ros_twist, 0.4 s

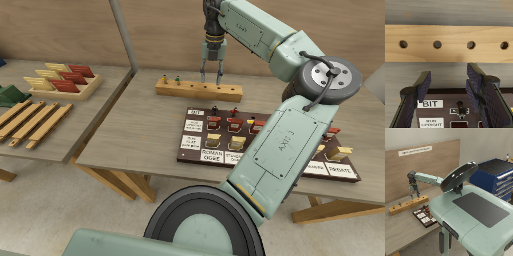R 785 15 123, 0 -1 -100, 1 -100 1, 53. Base. Head 9 52. Camera 231 11 472, 61 9 -78, 15 -99 0

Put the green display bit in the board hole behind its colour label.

twist: {linear: {x: 0.064, y: 0.266, z: -0.001}, angular: {x: 0.00, y: 0.01, z: 0.00}}
gripper: {position: 0.053}
cmd_vel: {linear: {x: 0.000, y: 0.000}, angular: {z: 0.000}}
head: {pan: 0.00, tilt: 0.00}
